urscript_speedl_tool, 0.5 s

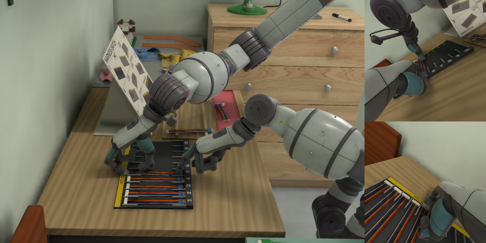R -123 691 1134, 6 100 0, -99 6 -10, 19, tips 25 32 132, 25 88 134, 9 54 89. L 89 686 1104, -7 100 1, 100 7 2, 0, tips 44 -96 117, 40 -140 148, 7 -50 81. Base. Camera 697, 1 42 91, 100 -3 0

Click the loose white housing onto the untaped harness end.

speedl(in_tool([0.001, -0.009, 0.007, -0.12, 0.00, 0.01]), a=5) # right
rq_move(191) # right
set_thumb([-0.003, -0.028, 0.008]) # right
set_index([-0.004, 0.025, 0.010]) # right
set_middle([0.000, 0.000, 0.009]) # right
speedl(in_tool([0.000, 0.000, 0.000, 0.00, 0.00, 0.00]), a=5) # left
rq_move(255) # left
set_thumb([0.000, 0.000, 0.000]) # left
set_index([-0.002, 0.006, 0.000]) # left
set_middle([0.000, 0.000, 0.000]) # left
set_base([0.000, 0.000, 0.000])
